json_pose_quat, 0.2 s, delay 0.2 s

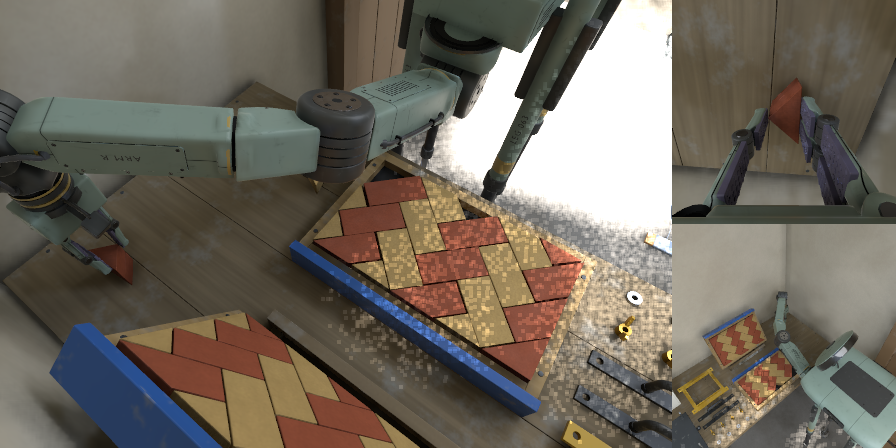R 826 -255 917, 0 -1 -100, 99 11 0, 35. Base. Camera 851 210 1454, -43 -33 -84, -60 80 -1
{"arm": {"position": [0.826, -0.255, 0.917], "rotation": [0.001, 0.668, 0.744, -0.004], "gripper": 0.035}, "base": [0.000, 0.000, 0.000]}

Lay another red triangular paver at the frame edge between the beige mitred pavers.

{"arm": {"position": [0.826, -0.255, 0.923], "gripper": 0.026}}
